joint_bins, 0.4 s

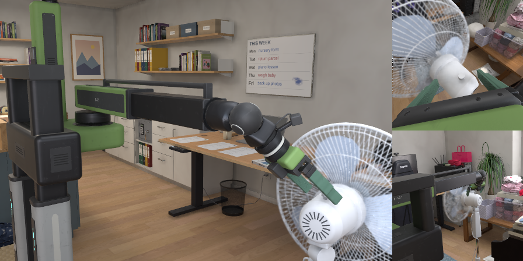R joints 90 339 42 -68 -76, 214 -953 1068, 62 -37 -69, -41 -91 11, 110. Torso joints 745. Camera -518 -1407 1347, 61 77 -16, 79 -62 1

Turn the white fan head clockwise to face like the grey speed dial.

126 129 112 127 83 254 128
